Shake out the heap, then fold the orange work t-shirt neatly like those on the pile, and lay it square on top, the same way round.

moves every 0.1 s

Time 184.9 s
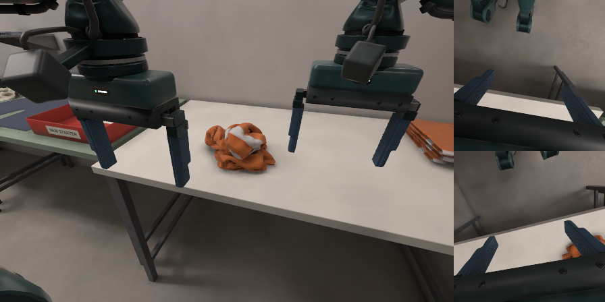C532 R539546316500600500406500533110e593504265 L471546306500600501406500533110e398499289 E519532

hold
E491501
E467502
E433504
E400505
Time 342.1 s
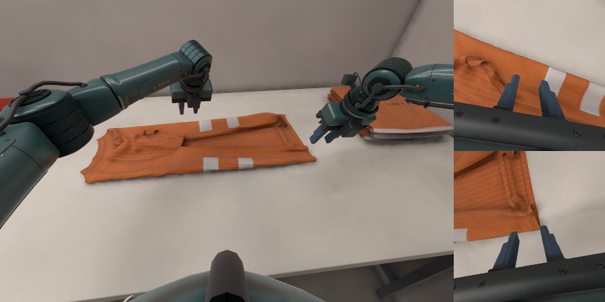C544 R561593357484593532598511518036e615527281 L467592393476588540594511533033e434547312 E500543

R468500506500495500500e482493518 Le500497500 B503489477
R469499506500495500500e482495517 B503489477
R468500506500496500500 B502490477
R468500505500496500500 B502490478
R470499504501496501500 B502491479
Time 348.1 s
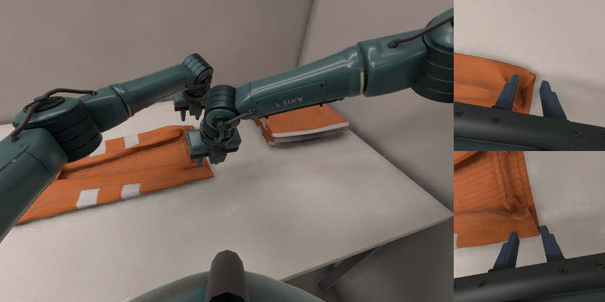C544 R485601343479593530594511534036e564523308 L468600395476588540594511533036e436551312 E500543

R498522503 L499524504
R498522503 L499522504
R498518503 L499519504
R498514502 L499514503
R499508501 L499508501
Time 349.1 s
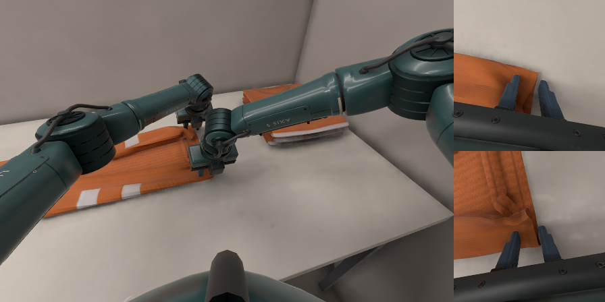C543 R484612345479593530594510534031e561529310 L467612397476588541594510534030e440556312 E500543

hold
R499502500499500500494 L500501500500500500495
hold
R499502499500500500500
hold
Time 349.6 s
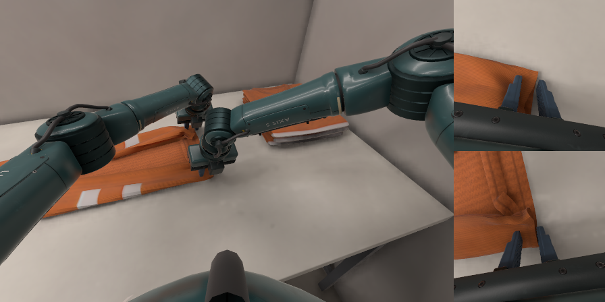C544 R484613345479593530594510533025e561529310 L467612397476588541594510534025e440556312 E500543

R500502500500500500494 L500501500499500500494
hold
R501502500
hold
R500502500500500500495 L499500500500500500495
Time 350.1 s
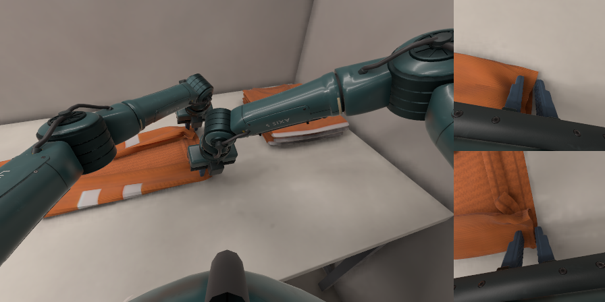C544 R484612344479593530594510533020e561529310 L467612397476588540594510534020e440556312 E500543

hold
R501502500
L500501501
R501502500500500499495 L500501501500500500495
hold
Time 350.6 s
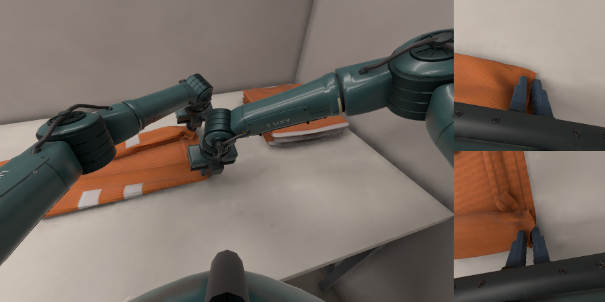C544 R484612344479593530594511534011e561529310 L467612397476588540594510534009e440556312 E500543

hold
R501502500499500500500
R501502500499500500496 L501501500500500500497
hold
L500501500500500500504
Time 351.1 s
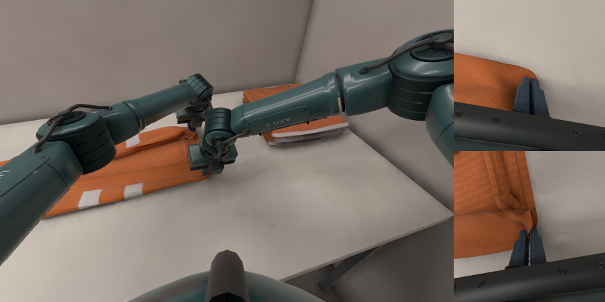C543 R484612345478593530594511534005e561529310 L467612397476588540594510534003e440556312 E500543

hold
L500501500500500500495
hold
hold
hold
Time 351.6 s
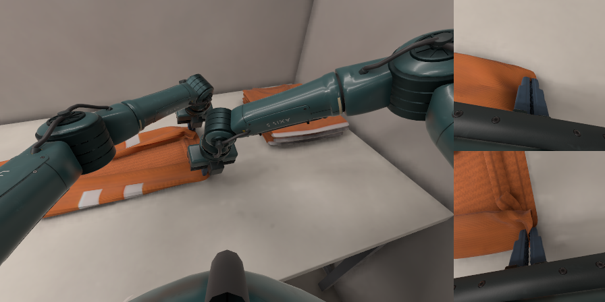C543 R484612345478593530594511534005e561529310 L467612397476588541594510533002e440556312 E500543

hold
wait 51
R500500500500500498500 L499498500500500498500
R499496499501500496500 L498493500500500497500
R497490498502500494500 L496487500501500495500
R496485498502500493495 L495483499502500493500
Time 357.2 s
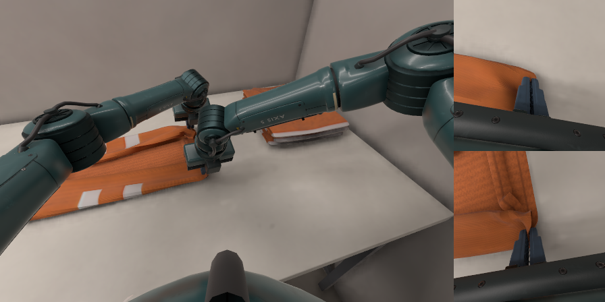C544 R483610344484594531594504534004e559527310 L466608397481589542594505534002e436555312 E500543

R494482498501500494500e485486497 L492482497501500494500
R492482497500500496500e488485496 L491482497500500497500
R491482497e490489497 L491481497500499499500
R490481496 L490481497
R488480496 L488481496
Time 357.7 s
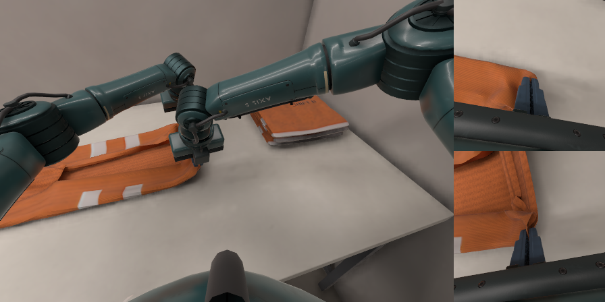C544 R478600342489594532594500534003e553521308 L461598395484589542594500534002e426551311 E500543

R487480496 L487481496
R486480496 L486481496
R486481496 L486481495
R488485496 L489485495
R491488497 L491489497
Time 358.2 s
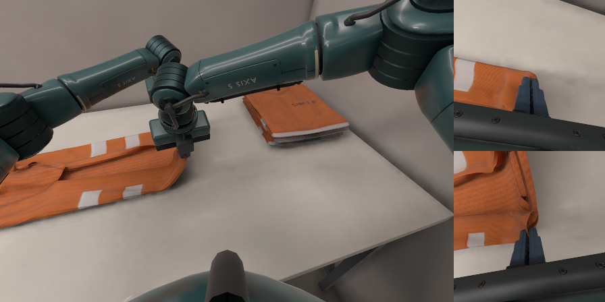C544 R472590340489594532594500534003e549517307 L454589393484589542594500534002e419547309 E500543

R495493498 L496495499
hold
L500500500
hold
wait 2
R495495499501500500500 L495495498
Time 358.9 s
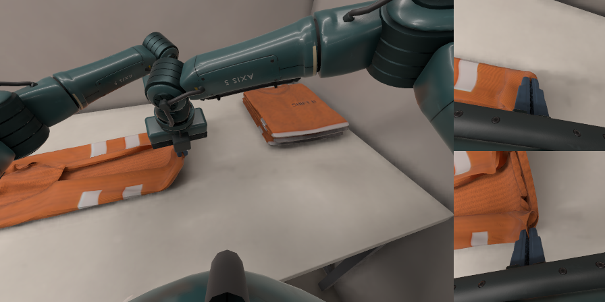C544 R471589340489594532594500534003e548516306 L453588392484589542594501534002e418546309 E500543

R490489497501499500500 L489490497
R484482495501497500500 L483483495
R480479494501496500500 L481480494500500499500
R479477494501496500500 L479478493
R478477493501496501500 L478478492
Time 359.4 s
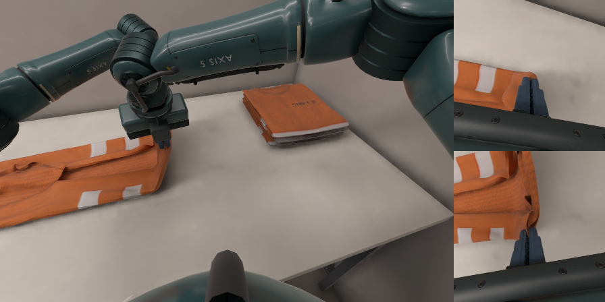C544 R461579337487593533592499539003e542513304 L444578389485589542594500534002e410543306 E500543

R479477493501496501500 L479478493
R480478493502496501500 L480479493500500500500
R482481494 L482482494
R487486496501498500500 L486486496
R493492498500498500500 L493493498
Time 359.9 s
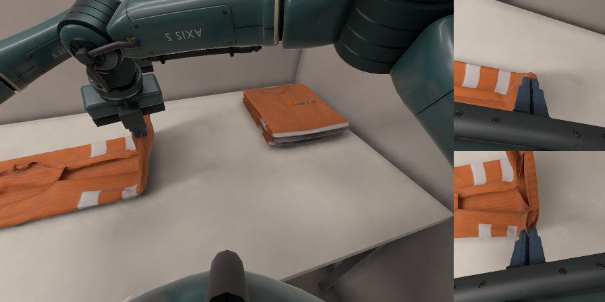C544 R452569334484593534590499544003e535510301 L435569386485589543594500534002e403539303 E500543

R498497500
hold
hold
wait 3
B500501500
B499504500
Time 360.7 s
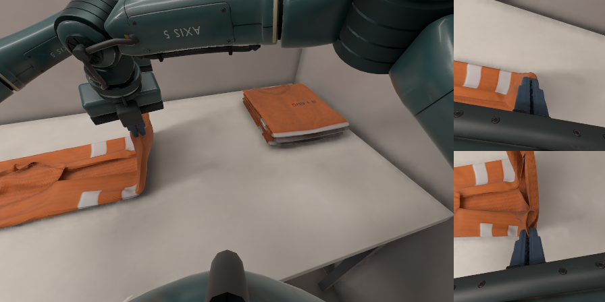C544 R452569334484593534590500545003e535510301 L434569386485589543594500534002e403539302 E500543

B497508500
B495513500
B494517501
B493521501
B492525500
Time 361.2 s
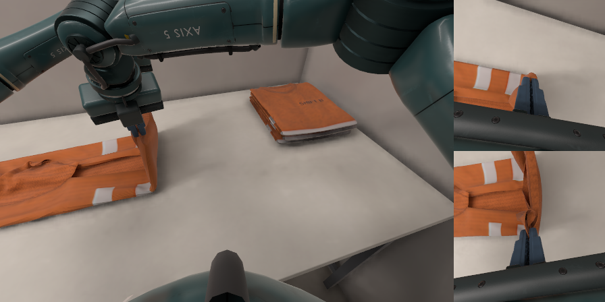C544 R452569334484593534590500545003e536510302 L434569386485589543594500534002e404539303 E500543

B491528500
B490531501
B489533501
B488536501
B487537501
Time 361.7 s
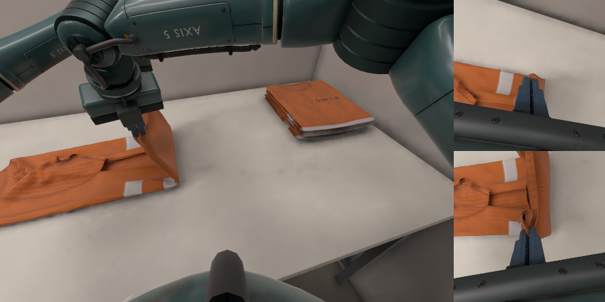C544 R452569334484593534590500545003e537510302 L434569386485589543594500534002e405539303 E500543

B487538501
B487539500
B487539500
B487538501
B488537501
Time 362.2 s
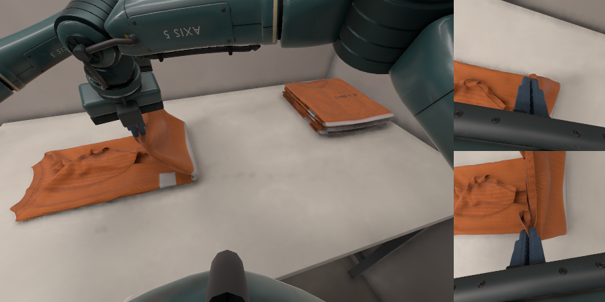C544 R452569334484593534590499544003e537510302 L435569386485589543594500534002e405539303 E500543

B489536501
B489534501
B489531501
B490528500
B492525500
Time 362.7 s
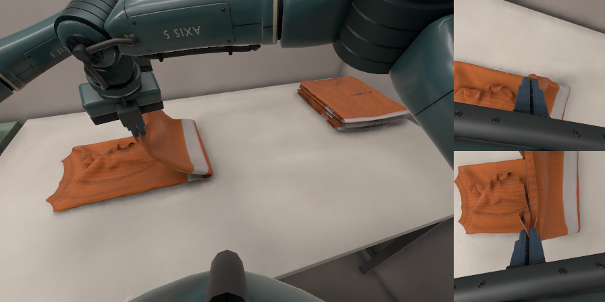C543 R452569334484593534590499544003e536510302 L435569386485589543594500534002e404539303 E500543

B493522500
B494518500
B496513501
B497509501
hold
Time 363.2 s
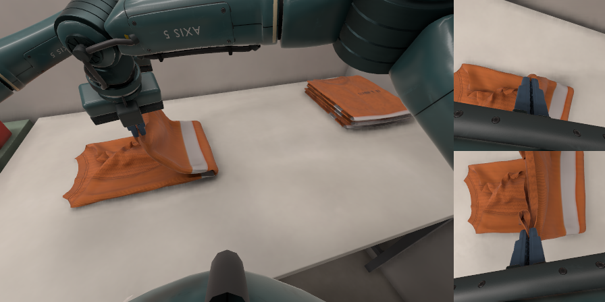C544 R452569334484593534590499544003e535510301 L435569386485589543594500534002e403539302 E500543

hold
hold
hold
hold
hold
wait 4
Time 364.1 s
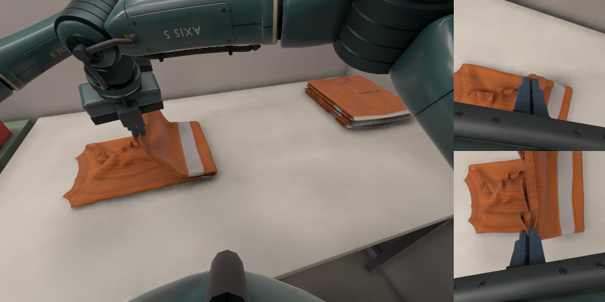C544 R452569334484593534590499544003e535510301 L435569386485589543594500534002e403539302 E500543

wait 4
R502500500 L502500501 B500500501
R504500501500501500500 L506500502500501500500 B500501503
R508500503 L510500503 B500502506
R511500504500502500500 L514500504500502500500 B500504509
R514500504500502500500 L518500505500503500500 B500505512
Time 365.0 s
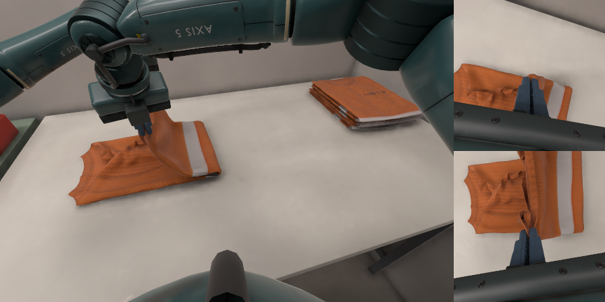C544 R456569335484593534591500542003e538510302 L439569388486589543595500532002e406539304 E500543

R516500504500503500500 L522500506500503500500 B500505515
R519500504500503500500 L526500507500503500500 B499506517
R522500505500504500500 L529499507501503500500 B499507519
R524500505500504499500 L531499507501504500500 B500508520
R526500505500504499500 L533500507500505500500 B500508522
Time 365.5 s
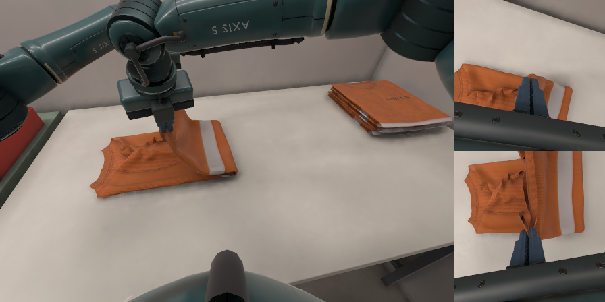C544 R467569338487593535593499536003e548508302 L454569391489589544597500525002e417538309 E500543

R527500505500504500500 L535500507500505500500 B500508523
R527499504500505500500 L536499506500504500500 B499509523
R527500504499505500500 L536499506500504500500 B499509523
R526500504499504500500 L535500505500505500500 B499509523
R526500503500504500500 L535500505501505500500 B500508523
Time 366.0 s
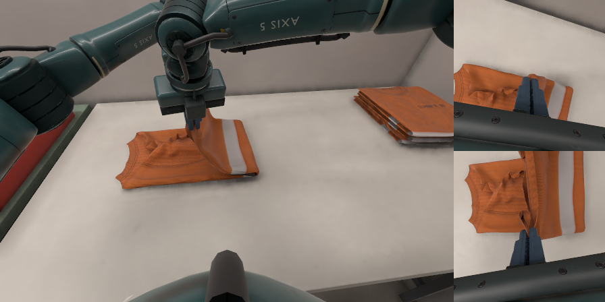C544 R481569340489593536596500528003e560507302 L473569394492589544599500517002e433536312 E500543

R525500502500504499500 L533500504501504500500 B500508521
R523500502500504499500 L530500503500504500500 B500507520
R521500502500504500500 L527499502500503499500 B499506518
R519500501500503500500 L525499502500503499500 B499506516
R516500500500502500500 L521499501501503500500 B500505513
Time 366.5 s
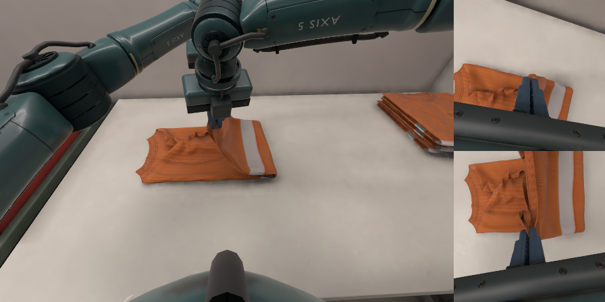C544 R492569341492593537598499522003e568506301 L487569396496589545599499511002e445535312 E500543

R512500500500502500500 L516500501 B500504511
R509500501 L512500501500501500500 B500503508
R506500500 L508500500 B500502505
R504500500 L505500500500501500500
R505500500500501500500 L505501500 B500501500
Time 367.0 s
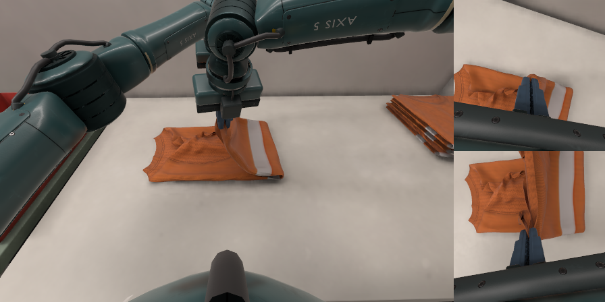C544 R497569341493593537598499520003e572506300 L493569396497589545600499509002e451535312 E500543

R506500499e504496497 L507500498 B501503500
R506500497 L507499497 B502506500
R507500496 L507500497 B504509500
R509500496 L509501496 B504511500
R511500496 L511500496 B505512500
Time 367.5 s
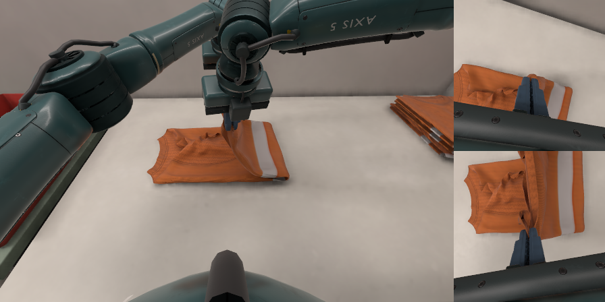C544 R501569339493593537598500519003e576505298 L497569394497589545600500508002e454534311 E500543

R513500495 L513499495 B505513500
R514500495 L514500495 B506514500
R514500494 L514501494 B505514500
R514500494 L514500494 B505514500
R513500495 L513499495 B505514500
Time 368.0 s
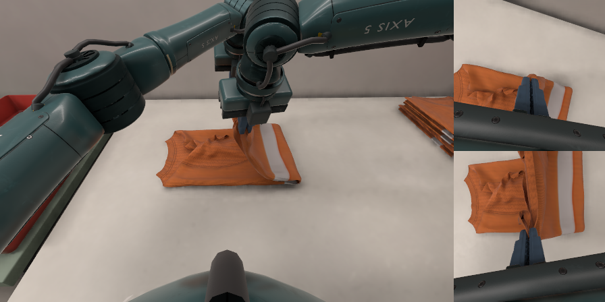C544 R508569336493593537598500519003e584505296 L505569391497589545600500508002e459534310 E500543

R512500496 L512499495 B505513500
R511500496 L510500496 B505511500
R509500496 L509500496 B504509500
R507500497 L508500497 B503507500
R505500498 L505500498 B502505500
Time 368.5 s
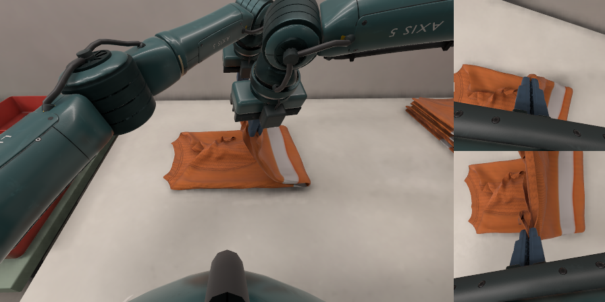C544 R513569334493593537598499519003e588505293 L510569389497589545600500508002e463534309 E500543

hold
hold
hold
hold
hold
R496500500 L496500500
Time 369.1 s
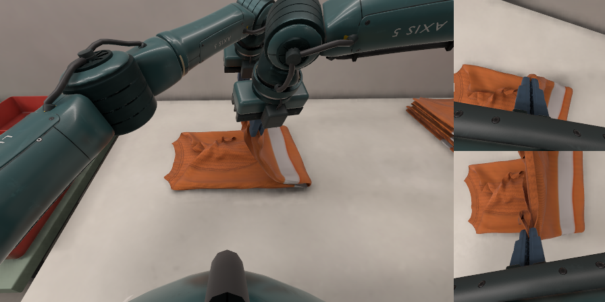C544 R513569334493593537598499519003e589505293 L510569389497589545600500508002e463534309 E500543

R492500500 L492500500
R487501500499500500500 L486501500499500500500
R483501499498500500500 L482502500
R479502499498499500500 L479503499
R476503499498499500500 L476504499499500500500
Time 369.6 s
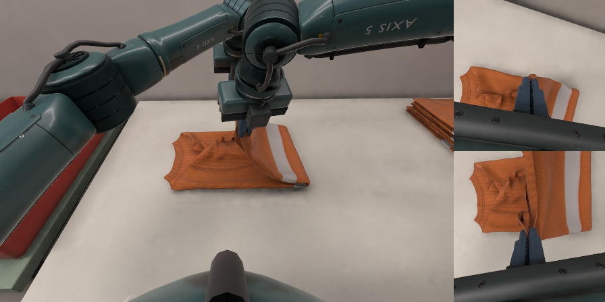C544 R506570334493593535598500520003e582505296 L503570389497589545600500508002e453535311 E500543

R475505499 L475505499498500500500
R476506499498500500500 L475506499
R477506500498500500500 L476506499499500500500
R477507500498499500500 L477507500499500500500
R478508499498499500500 L479508500498500500500
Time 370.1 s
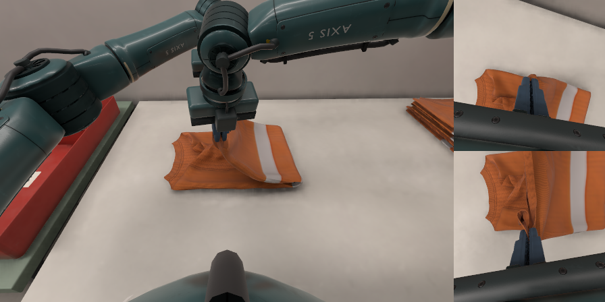C544 R493573334494595531598500520003e569507301 L490573389497590543600500508002e440538313 E500543

R479508499498500500500 L479508499
R480510499498500500500 L480510499499500500500
R480513499498500500500 L480513499498500500500
R481516500498500500500 L481516499
R482518500498500499500 L482517499498500500500
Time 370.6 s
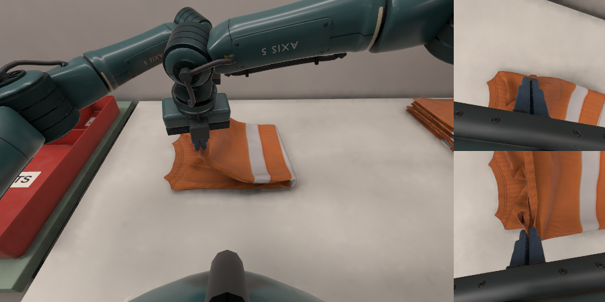C544 R483579333494596527598500520003e558511304 L479579388497591540600500508002e430541312 E500543

R482519500e479509504 L482519499
R483519499498499500500e480509503 L482520499498500500500
R484519499498499500500 L483520499
R484519499498500500500 L484519499498500500500
R484519500497501500500 L484519499498500500500
